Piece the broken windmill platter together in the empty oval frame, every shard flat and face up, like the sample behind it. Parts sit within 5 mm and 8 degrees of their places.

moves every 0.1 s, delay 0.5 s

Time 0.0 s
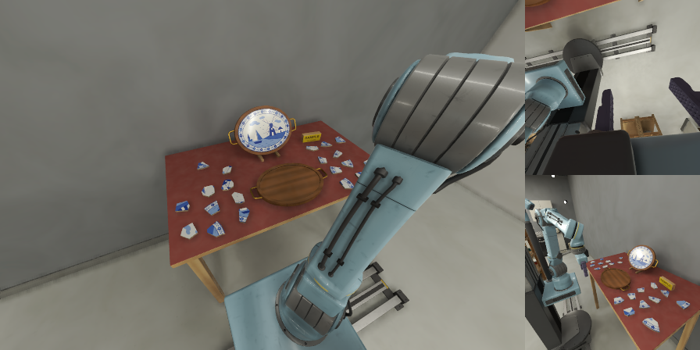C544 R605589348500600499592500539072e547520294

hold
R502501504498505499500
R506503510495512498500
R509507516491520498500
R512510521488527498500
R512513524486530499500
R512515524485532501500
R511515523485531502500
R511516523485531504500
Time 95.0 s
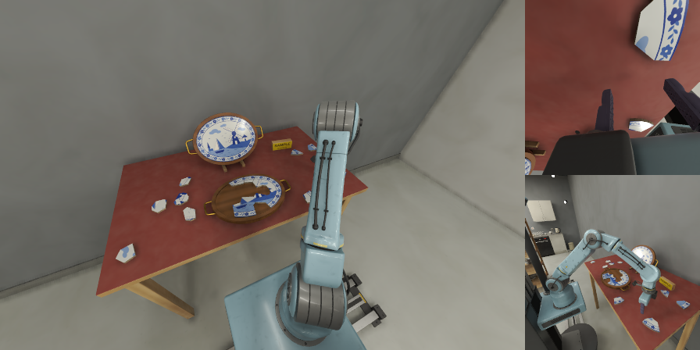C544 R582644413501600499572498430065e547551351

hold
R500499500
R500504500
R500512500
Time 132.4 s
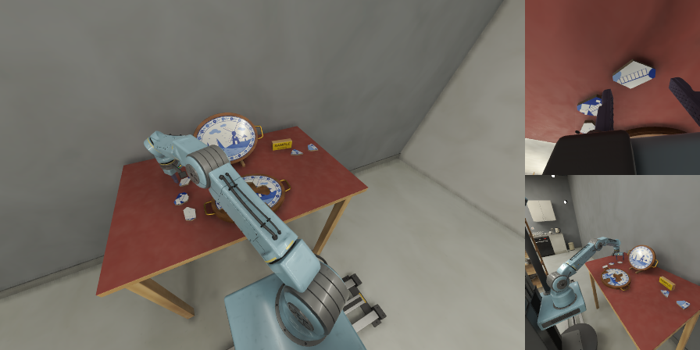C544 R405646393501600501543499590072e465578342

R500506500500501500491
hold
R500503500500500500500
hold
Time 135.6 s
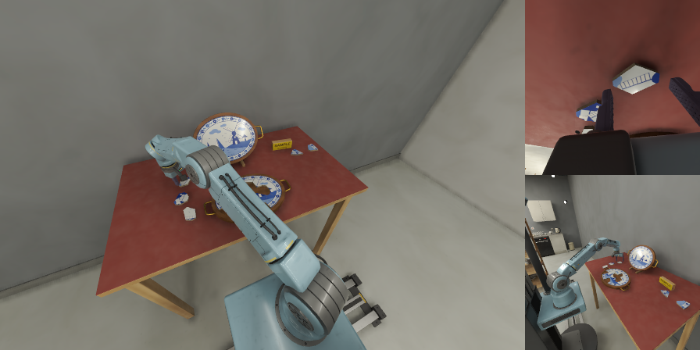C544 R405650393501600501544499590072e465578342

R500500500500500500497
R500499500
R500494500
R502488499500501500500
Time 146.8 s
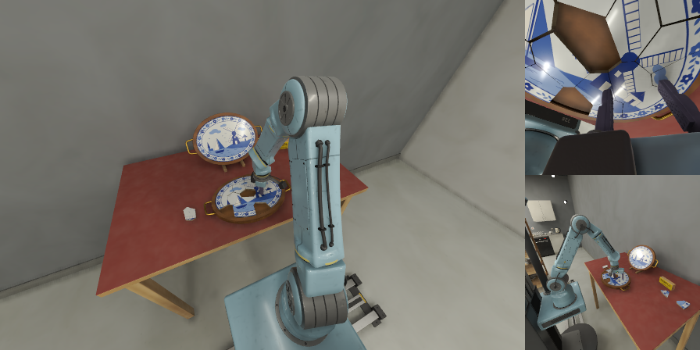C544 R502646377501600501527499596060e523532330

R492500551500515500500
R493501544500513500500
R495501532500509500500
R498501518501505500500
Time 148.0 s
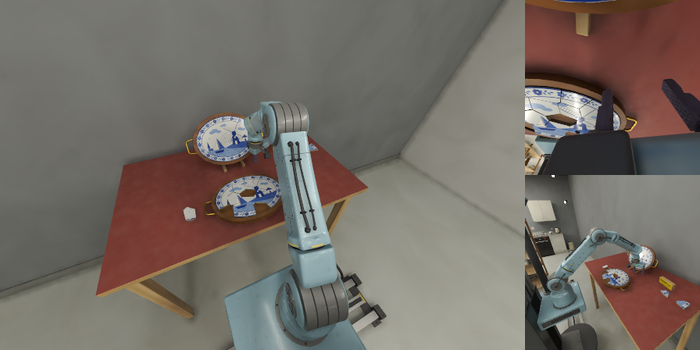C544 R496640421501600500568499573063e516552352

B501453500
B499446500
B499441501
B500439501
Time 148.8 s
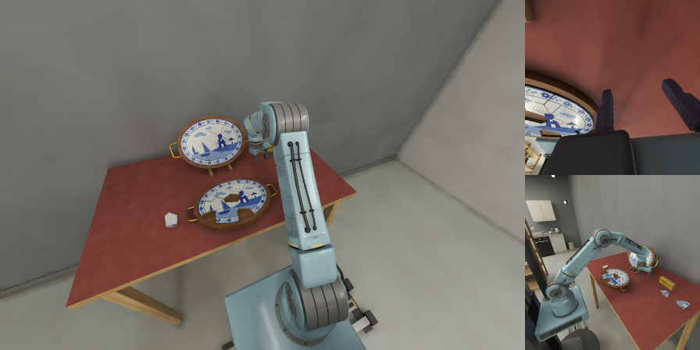C544 R496640421501600500568499573063e516552352

B500475500
B500487500
hold
hold
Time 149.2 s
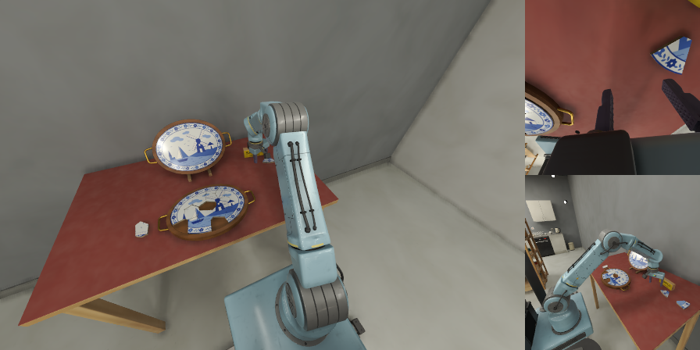C544 R496640421501600500568499573063e515552352

hold
hold
hold
R499501502
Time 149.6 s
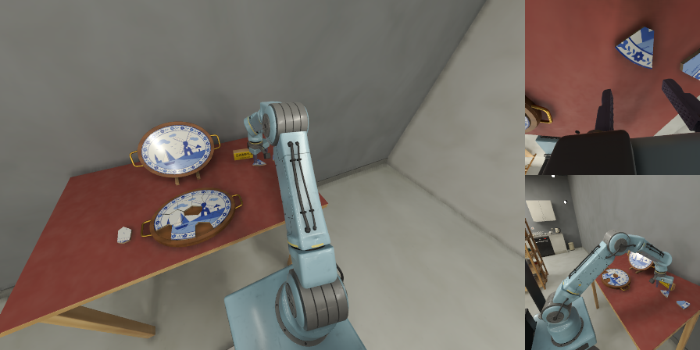C544 R496641421501600500568499573063e515552352

R495504510
R490509519
R489512521
R491512516
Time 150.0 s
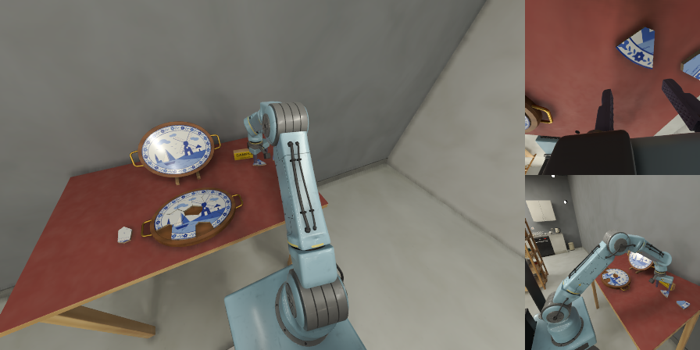C544 R496640421501600500568499573063e516552352

R495507509
R499502503
hold
hold
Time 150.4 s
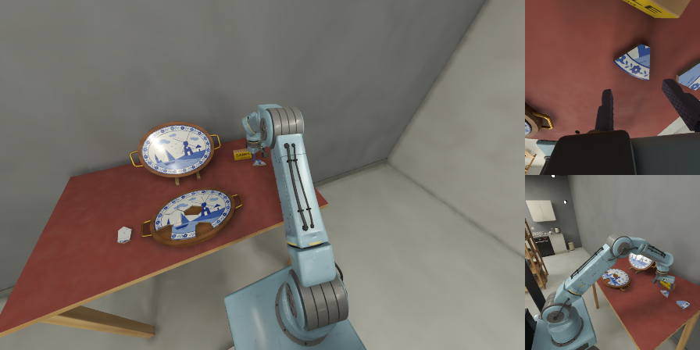C544 R493643427501600500568499573063e514557355

R500508500
R500515501501500501500
R500517501
R500514500
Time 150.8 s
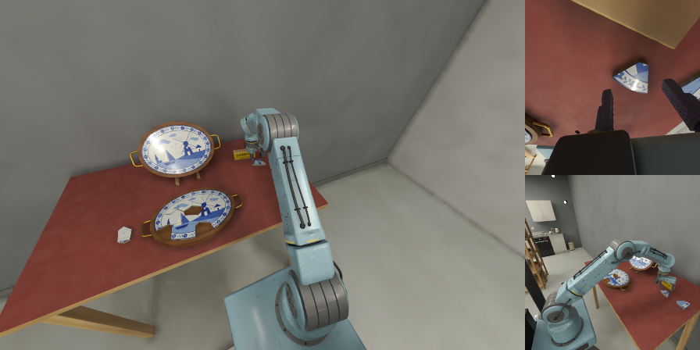C544 R491645430501600500568499573063e512562359

R499510500
R500506500500500500489
hold
hold
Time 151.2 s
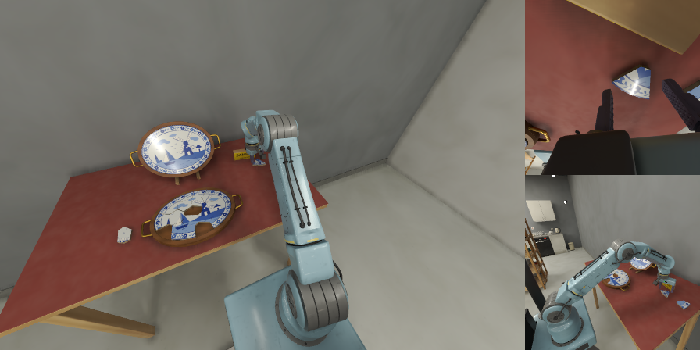C544 R491650430501600501568499573063e512563360

R500502499500500500497
hold
R500496499
R498491498
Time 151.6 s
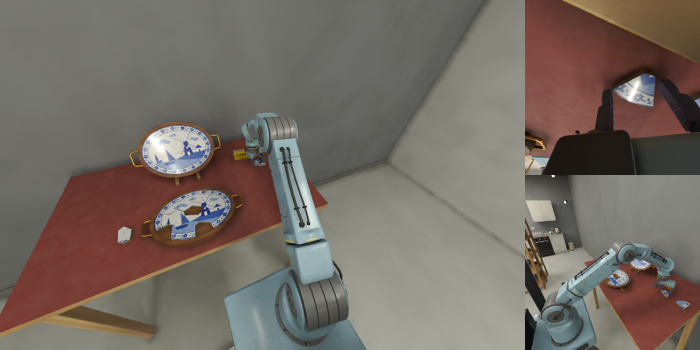C544 R491653431500600501568499573055e512565361

R491487490500502500500
R482487480500504500500
R472488468499505500503
R464490459499506500500
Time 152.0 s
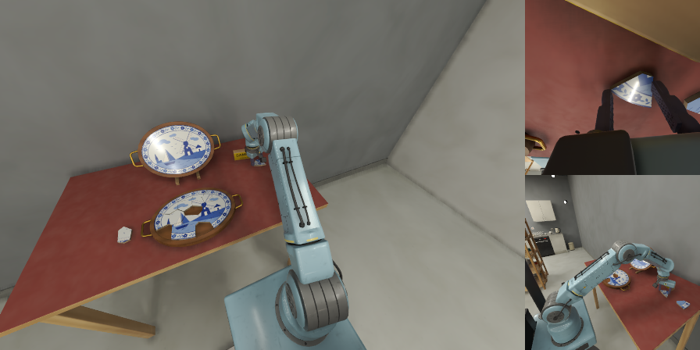C544 R491653430500600501568499573050e512565361

R460491455500507500500
R460493455500507500500
R459495454500507500500
R460496454500507500500
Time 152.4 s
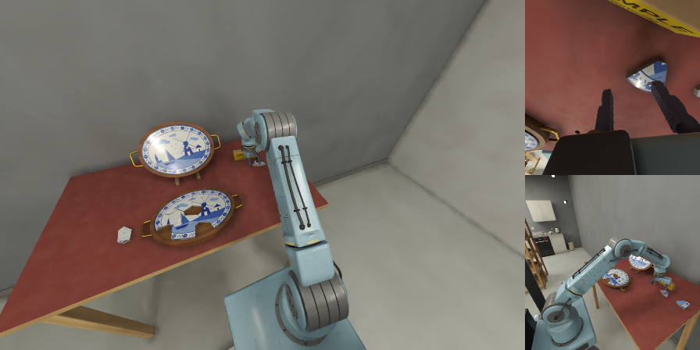C544 R486648424500600501571499570050e510560357

R461496454499508500500
R460497454499508500500
R460498455500507500500
R460499454500507500500
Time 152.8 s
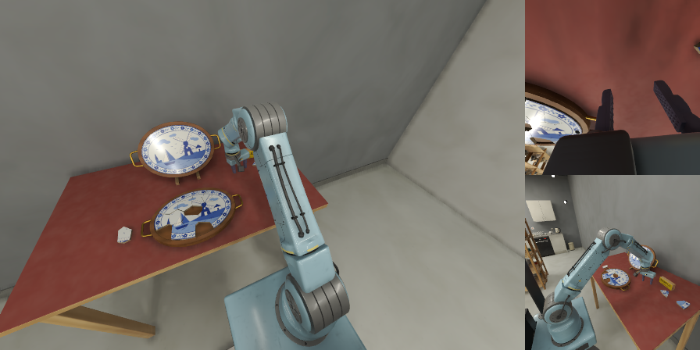C544 R468644405500600501578499563053e501550345

R460500455500507500500
R460501455499507500500
R460501454499507500500
R460501454500507500500
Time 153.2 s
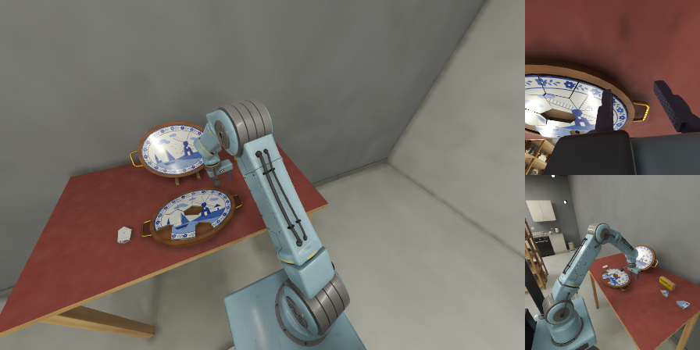C544 R450643384500600501585499553053e492545333

R460502455500507500500
R460503454500507500500
R463504457500506500500
R465504460500506500500
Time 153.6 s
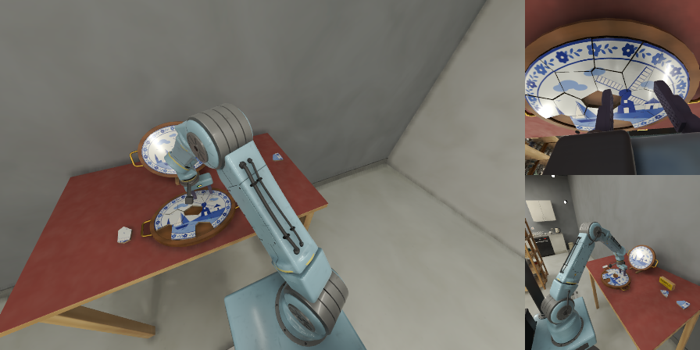C544 R432643365500600501590499543053e482543322

R472504469500505500500
R482504480499503500500
R491502490
hold
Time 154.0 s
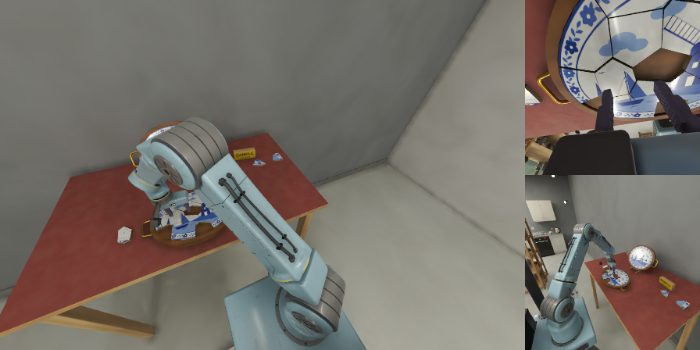C544 R415644345501600501594499533053e472544311

R500500500500500501500
hold
hold
R509496511500500500512
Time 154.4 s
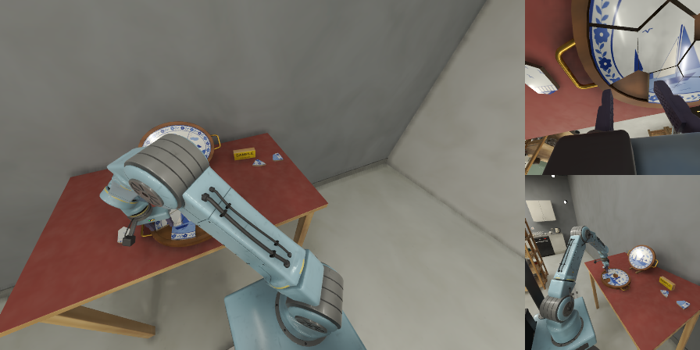C544 R404645333501600501596499527053e464548304

R520493523
R530492535
R536492542
R539493546
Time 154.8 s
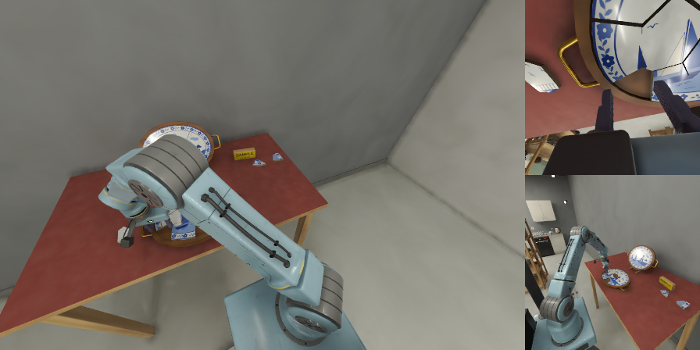C544 R404645333500600501596500527053e464548304

R540494547
R540496547
R540497547
R539497546
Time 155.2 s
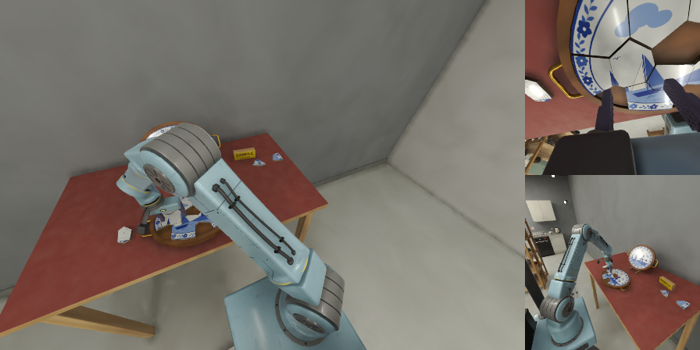C544 R413643344500600501596500527065e469545308

R540498547
R540498546
R539498547
R540499548
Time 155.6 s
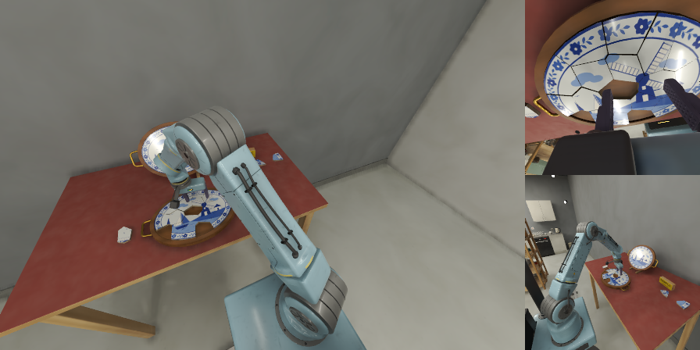C544 R431640364500600500596500527065e479542318

R540500547
R540499546
R540499547
R539499547
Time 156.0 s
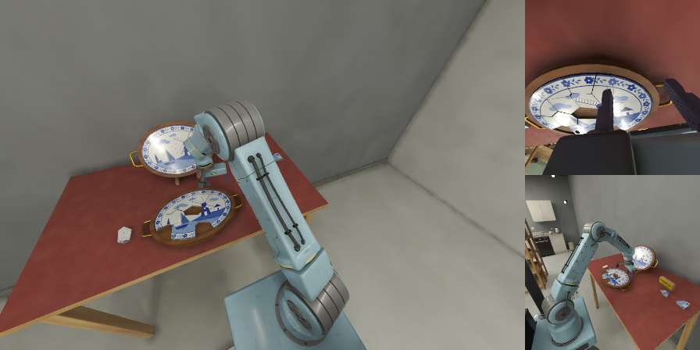C544 R449639384500600500596500527065e488543328

R540499546
R538500544
R536500542
R528500532
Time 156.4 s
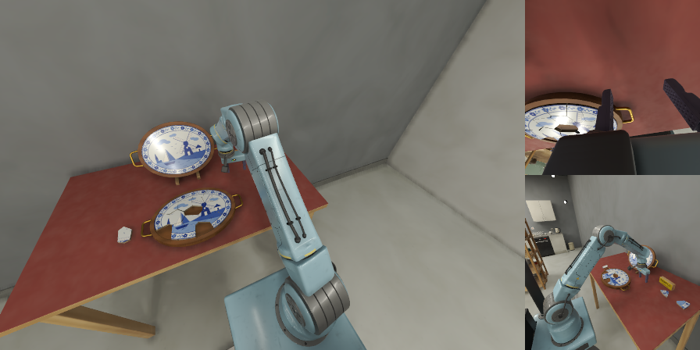C544 R467639405500600500596500527065e496547339

R518500520
R508500510
hold
hold
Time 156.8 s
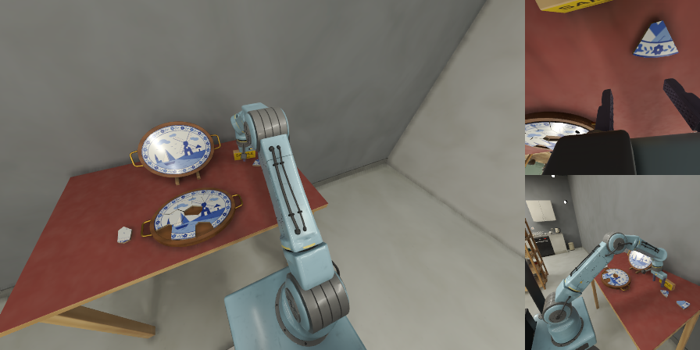C544 R484639425500600500596500527065e504555351

hold
hold
hold
R499500500
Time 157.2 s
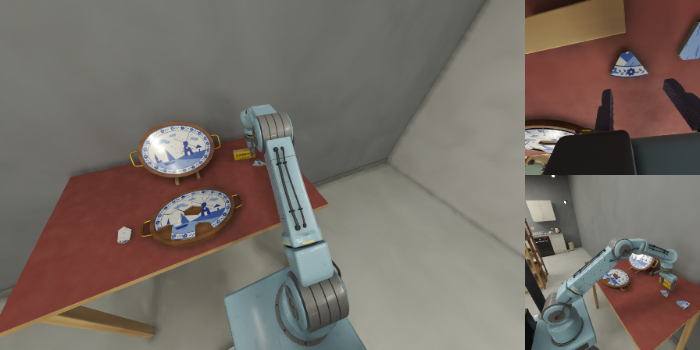C544 R491639432500600500596500527065e508562357

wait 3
R500496498500491500497
R500495496500481500500
R500506494500474500500
R500519494500470500500
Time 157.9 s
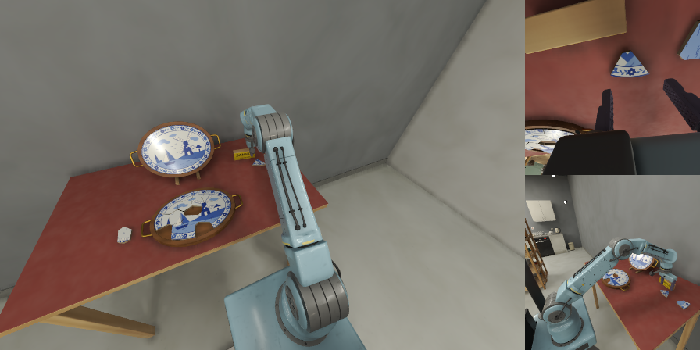C544 R491639432500600500596500527065e508561357

R500520496500474499500
R500513498501482500500
R499506499501491500500
hold
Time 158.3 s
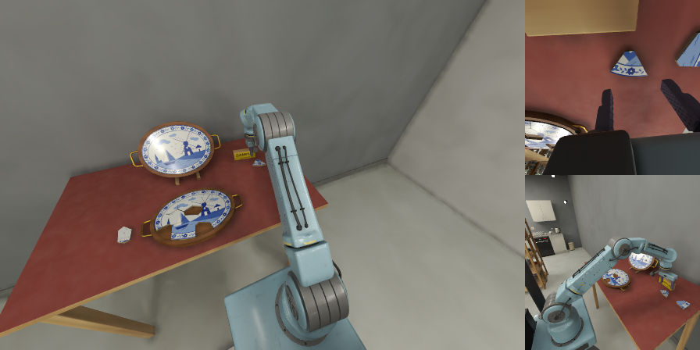C544 R491638431500600500589500545062e509560357

R500500500
hold
hold
hold
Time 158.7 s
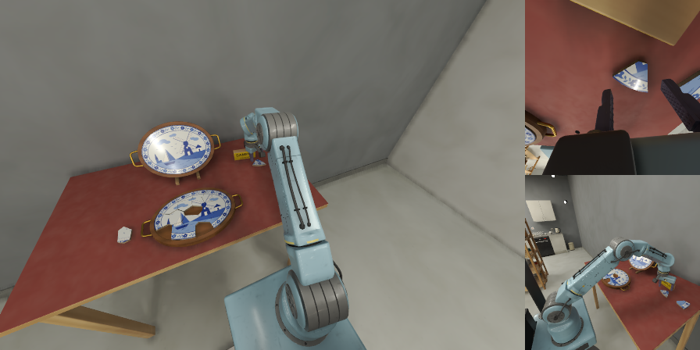C544 R491645430501600501569499573062e512561358

R500509500
R501516500499500500500
R501518500
R500514500
R500510500
R500506500500500500490
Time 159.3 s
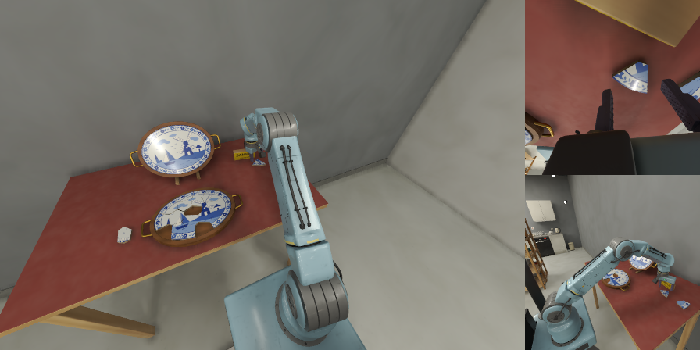C544 R491645430501600501568499573062e512561358

hold
hold
hold
R500499500
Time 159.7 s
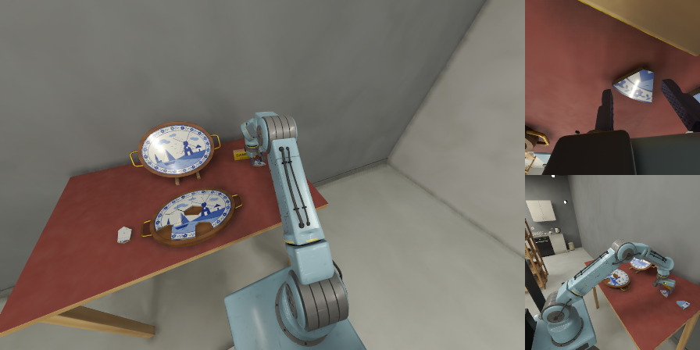C544 R491652430501600500568500573062e512564360

R500494500500500500497
R499489498
R491487490501502500500
R482488480500504500500
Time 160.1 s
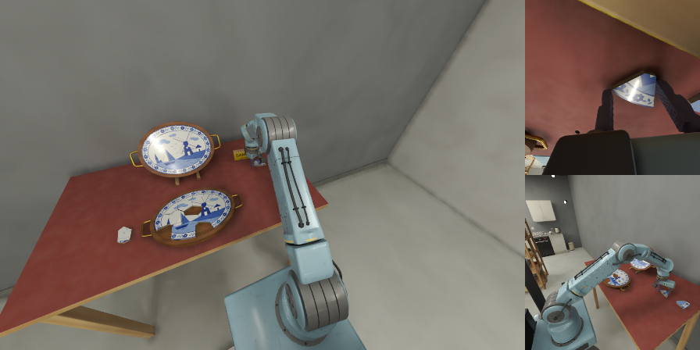C544 R491653430501600500568500573055e512565361

R471488468500505500500
R464489460500506500500
R460490455500507500500
R461493455500507500500
